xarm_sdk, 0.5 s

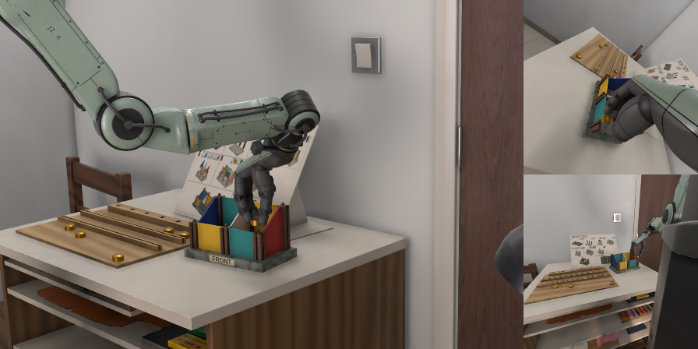R 535 239 118, 0 1 -100, -56 83 1, 16, tips 19 36 149, 30 72 149, 8 71 150, -13 51 67. Base. Camera 451 -1491 581, 6 98 -21, 100 -6 -4
arm.set_servo_cartesian([534.5, 239.1, 118.2, 179.4, 0.3, -146.1])
arm.set_gripper_position(121)
arm.move_thumb(19.5, 36.1, 148.7)
arm.move_index(30.3, 72.3, 149.4)
arm.move_middle(7.8, 70.8, 150.1)
arm.move_ring(-13.3, 51.4, 67.3)
base.move(0.0, 0.0, 0.0)

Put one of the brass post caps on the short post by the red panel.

arm.set_servo_cartesian([539.0, 239.4, 111.5, 179.7, 0.5, -145.1])
arm.set_gripper_position(11)
arm.move_thumb(20.6, 53.8, 143.1)
arm.move_index(29.0, 64.5, 146.8)
arm.move_middle(7.9, 62.0, 146.3)
arm.move_ring(-13.3, 51.5, 67.2)
base.move(-0.2, 0.0, 0.0)
